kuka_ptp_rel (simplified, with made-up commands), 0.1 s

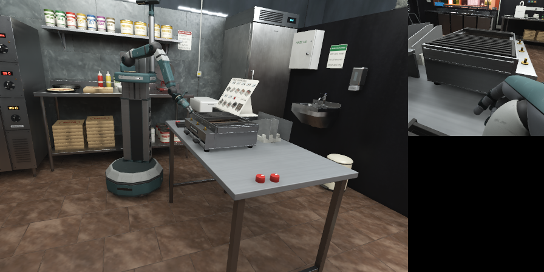R joints -59 68 88 -26 51, 377 604 883, -21 56 -80, 93 36 0, 38, tips 15 10 125, 15 83 126, 6 43 74. Torso joints 774. Base. Camera 2031 755 1205, -96 -3 -29, -5 100 6

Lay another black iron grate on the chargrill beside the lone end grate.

PTP_REL {A1 -0.20, A2 1.23, A3 -0.77, A4 -0.93, A5 0.05}
GRIP(38.5)
